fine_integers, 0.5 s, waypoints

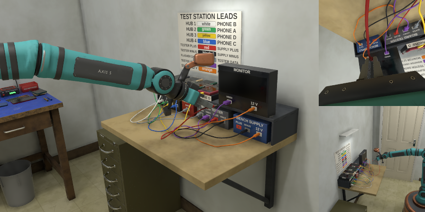R 842 -178 169, 81 -20 -55, 23 97 0, 10. Camera 67 -878 535, 59 74 -33, 77 -64 -7
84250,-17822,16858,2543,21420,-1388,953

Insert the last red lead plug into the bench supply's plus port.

92232,-16839,10820,669,21457,-346,0
